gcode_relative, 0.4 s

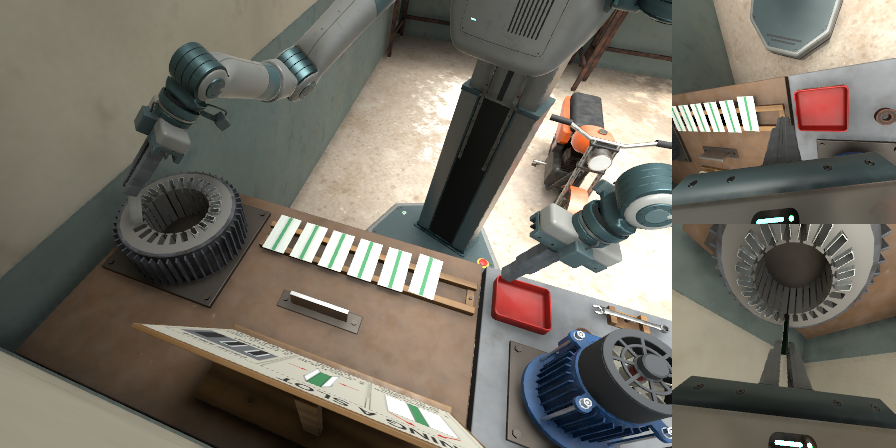R 835 -339 204, 64 -26 -72, 37 93 0, 11. L 426 280 106, 13 -30 -95, -37 87 -32, 0. Base. Camera 919 258 670, -48 -42 -77, -68 73 2

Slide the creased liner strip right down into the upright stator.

T1 G91 G1 X16.3 Y-6.7 Z-9.3 A3.6 B9.4 C0.1 S10.8
T2 G91 G1 X0.0 Y0.0 Z0.0 A0.0 B0.0 C0.0 S4.4
